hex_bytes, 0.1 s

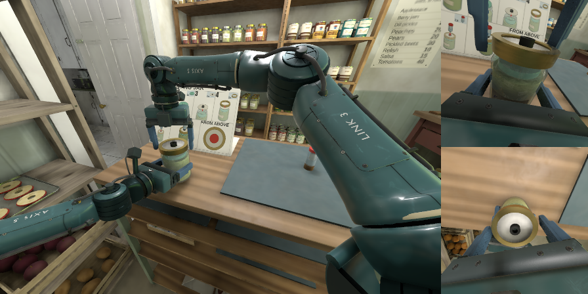R -147 220 406, -1 100 0, 100 1 2, 99. L -146 290 408, 41 15 90, 91 1 -42, 87. Base. Head -24 29. Camera 344, 0 49 87, 100 0 0

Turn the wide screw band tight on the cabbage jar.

7FC8007FC8077F257019C8008008008008008004D4800800800800800
